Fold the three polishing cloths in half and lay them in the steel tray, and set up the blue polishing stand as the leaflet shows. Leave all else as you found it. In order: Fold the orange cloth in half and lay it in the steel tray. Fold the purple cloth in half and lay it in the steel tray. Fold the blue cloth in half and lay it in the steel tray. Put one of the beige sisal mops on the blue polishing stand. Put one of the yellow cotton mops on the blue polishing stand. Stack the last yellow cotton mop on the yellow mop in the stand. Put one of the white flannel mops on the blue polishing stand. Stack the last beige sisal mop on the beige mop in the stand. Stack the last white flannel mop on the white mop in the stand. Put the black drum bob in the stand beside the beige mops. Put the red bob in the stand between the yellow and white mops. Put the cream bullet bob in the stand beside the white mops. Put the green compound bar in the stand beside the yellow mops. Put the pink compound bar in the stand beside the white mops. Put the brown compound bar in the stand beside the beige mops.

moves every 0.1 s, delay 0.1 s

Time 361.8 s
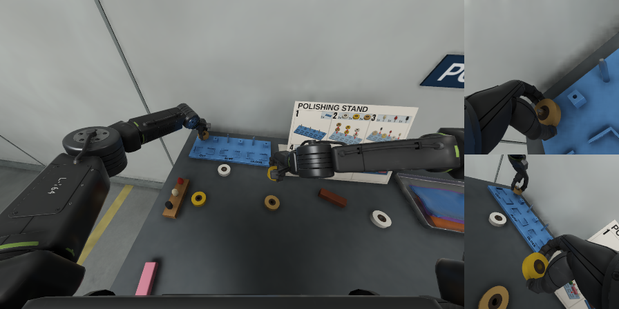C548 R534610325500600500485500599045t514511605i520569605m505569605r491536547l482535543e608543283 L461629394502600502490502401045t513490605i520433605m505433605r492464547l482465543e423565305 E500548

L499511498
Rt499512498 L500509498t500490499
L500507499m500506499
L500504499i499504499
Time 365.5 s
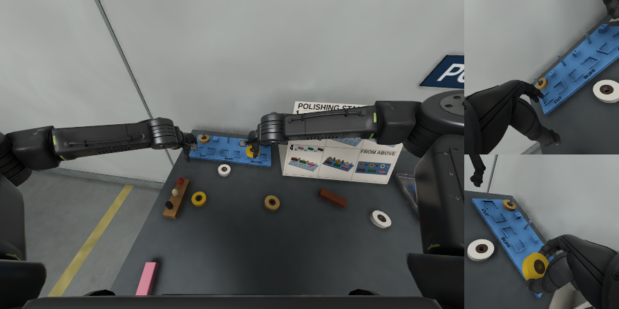C548 R516609352500600500485500599045t514511605i520569605m505569605r491536547l482535543e587542300 L457613348500600501488501401068t513501605i520420605m505420605r492466555l482468550e390552286 E500548

R471501545502500502500 L510506456498503500500
R470501545e456510516 L510506456499503500500
R471501544503500501500t500512498e455511514 L510506457499503500500e495504496
R471503544503499501500e453514512 L510509457499503500500e496505498
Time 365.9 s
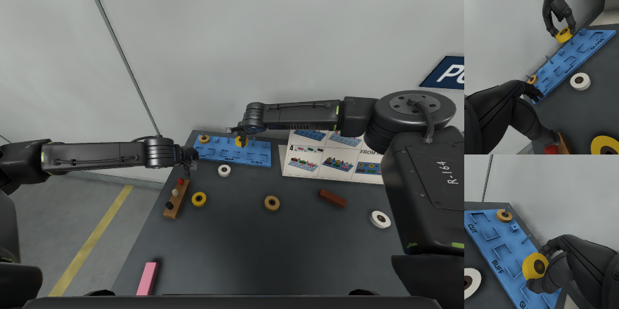C548 R505611367498600500485499599045t514511605i520569605m505569605r491536547l482535543e573546306 L460616333500600501485501401068t513501605i520420605m505420605r492466555l482468550e387555283 E500548

R472505543 L511512458499503500500e500506500
R477511538503500501500 L510520464
R482515532 L509525473
R488516523502500501500 L507527482
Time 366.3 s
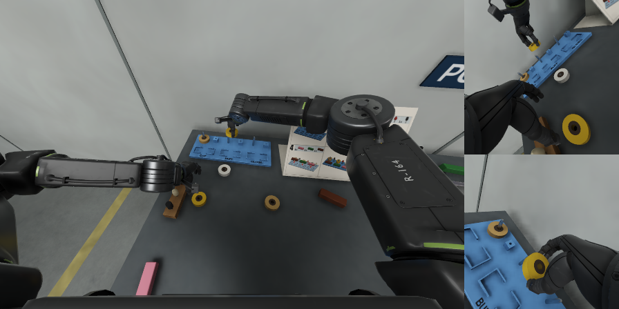C548 R495612382497600502484498599045t514511604i520569605m505569605r491536547l482535543e556551310 L464619319500600501482501402068t513501605i520420605m505420605r492466555l482468550e387557282 E500548

R493514515 L505523488
R497509508 L503514493
L502507496
hold
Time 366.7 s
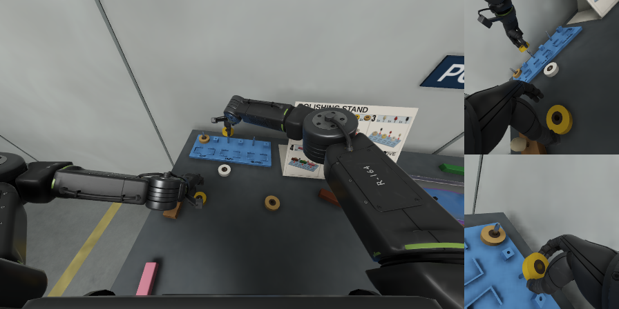C548 R492618389497600503484497599045t514511604i520569605m505569605r491536547l482535543e547557310 L466628314500600500481500402068t513501605i520420605m505420605r492466555l482468550e389563283 E500548

L501500499
Rt499512499
hold
hold
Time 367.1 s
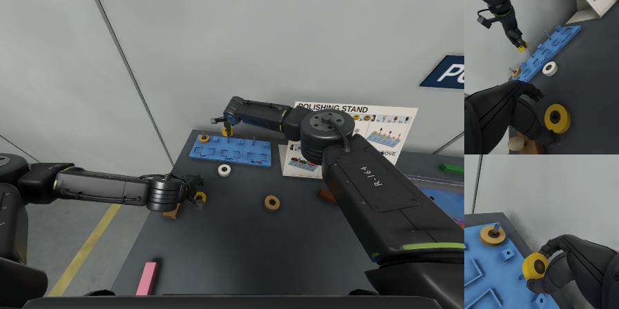C548 R491618390497600503484496599045t513511604i520569605m505569605r491536547l482535543e547558310 L466628314500600500481500402068t513501605i520420605m505420605r492466555l482468550e388563283 E500548

R502499498
L502499500
hold
hold
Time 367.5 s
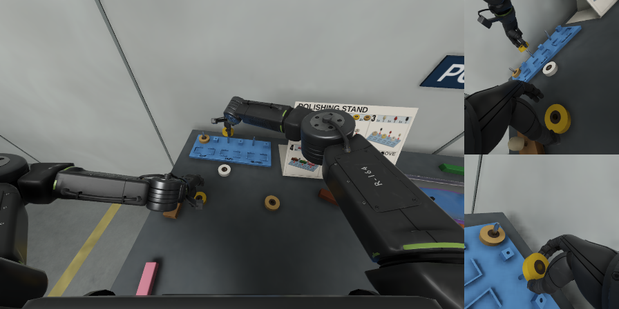C548 R492618390497600504484496599045t512511604i520569605m505569605r491536547l482535543e547558310 L466628314500600500481500402068t513501605i520420605m505420605r492466555l482468550e389563283 E500548

hold
hold
R501501498 L501502498
R501504498t502512499i500495500 L501506498
R501509498 L501510499
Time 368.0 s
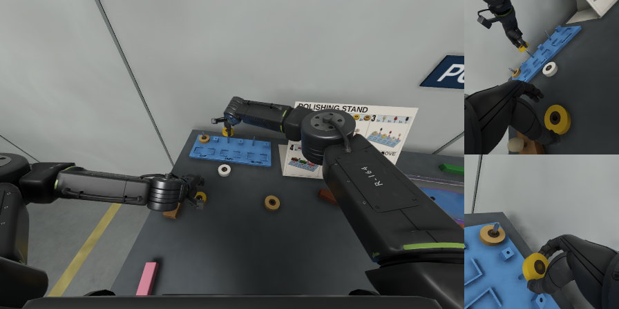C548 R492618389497600504484496599045t512511604i520569605m505569605r491536547l482535543e547558310 L466629315500600500481500402068t513501605i520420605m505420605r492466555l482468550e389563283 E500548

R501512498 L501512499
R501514498 L501512499
R501515498 L501511499
R501515498 L501509499
